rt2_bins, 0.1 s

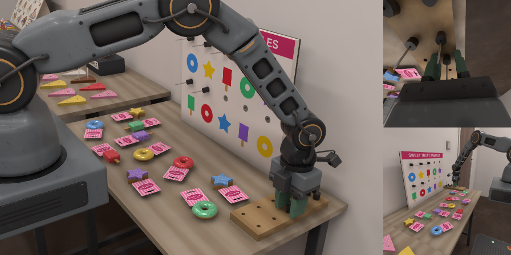R 543 -224 35, -1 0 -100, 0 -100 0, 32. Camera -63 -700 571, 52 73 -43, 82 -57 3

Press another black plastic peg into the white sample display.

0 128 128 128 128 128 128 255
